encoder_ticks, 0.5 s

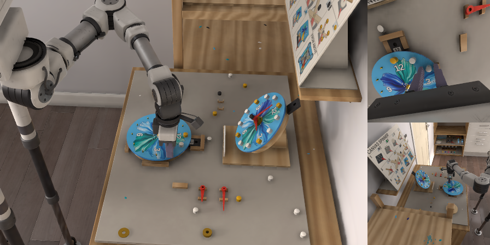R joints -66 96 97 132 91 81 -62, 599 2 59, 1 0 -100, -7 -100 0, 25. Torso joints 626. Base. Camera 658 -942 1089, -1 72 -70, 100 1 -1
1301,3138,3151,3548,3080,2968,1341,25,626,0,0,2048

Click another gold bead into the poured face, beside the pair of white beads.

1392,3151,3119,3464,3037,2988,1336,25,626,0,0,2048
